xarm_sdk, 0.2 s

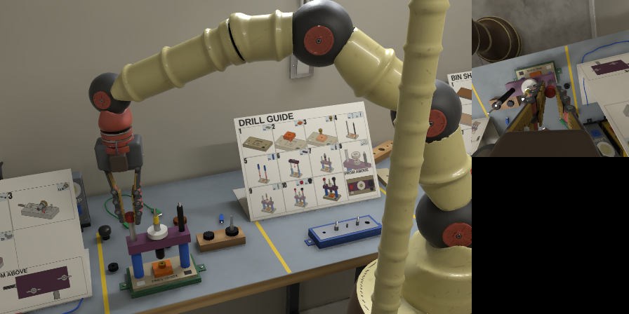R 403 550 200, 0 0 -100, 26 97 0, 21. Base. Camera -503 656 765, 83 -33 -44, -39 -92 -3
arm.set_servo_cartesian([402.6, 550.4, 200.4, -179.8, 0.2, 165.0])
arm.set_gripper_position(133)
base.move(0.0, 0.0, 0.0)

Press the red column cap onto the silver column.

arm.set_servo_cartesian([403.5, 550.8, 200.3, -180.0, 0.3, 165.0])
arm.set_gripper_position(76)
base.move(0.1, 0.1, 0.0)
